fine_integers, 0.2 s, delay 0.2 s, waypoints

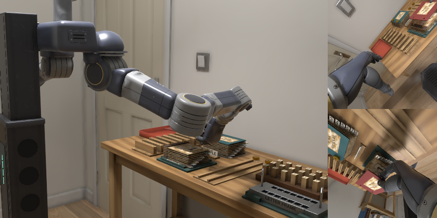R 465 -192 126, -7 98 -17, 1 -17 -99, 0, tips 17 41 124, 26 54 126, 8 53 125, -10 33 66, -20 40 55. L 307 275 259, -12 0 -99, -96 24 12, 96, tips 15 12 123, 21 -106 124, 4 -106 125, -13 -107 122, -28 -104 102. Base. Camera -396 -1170 443, 57 80 -18, 81 -58 2
46505,-19226,12586,-17434,-583,562,0,1702,4054,12366,2579,5373,12630,769,5317,12512,-972,3341,6637,-2043,4013,5532,30681,27540,25871,18811,-23910,-1103,9600,1508,1202,12308,2107,-10567,12423,400,-10621,12530,-1252,-10689,12154,-2812,-10438,10221,0,0,0

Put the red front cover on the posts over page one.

46521,-19281,12323,-17465,-602,552,0,1878,6929,10909,2130,4088,12116,518,3985,11777,-980,3389,6561,-2035,4016,5522,30694,27630,25864,18839,-23930,-1158,9600,1508,1201,12308,2107,-10567,12423,400,-10620,12530,-1252,-10689,12154,-2812,-10438,10222,-55,29,0
